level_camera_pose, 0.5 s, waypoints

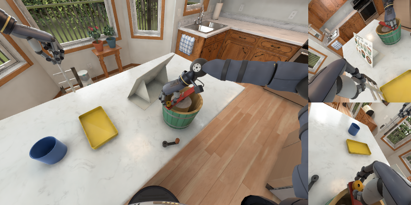R 76 438 391, 0 100 -1, -100 0 3, 22, tips 14 27 124, 24 63 126, 6 65 126, -10 43 56, -22 41 51. L -411 236 451, 0 100 0, -77 0 -63, 1, tips 16 -37 124, 24 -51 126, 7 -56 125, -10 -43 56, -22 -42 51. Base. Head -2 48. Camera 664, 0 74 67, 100 0 0
R519609348500600499400500503022t500500500i500500500m500500500r500500500l500500500 L397559363500600500423500437001t500500500i500500500m500500500r500500500l500500500 B500500500 E500500

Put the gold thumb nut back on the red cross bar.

R520610348501600500419501558008t504513497i498492497m500493497l501499501 L397559363500600500423500437000t500485494i499503499m499512493r500501500
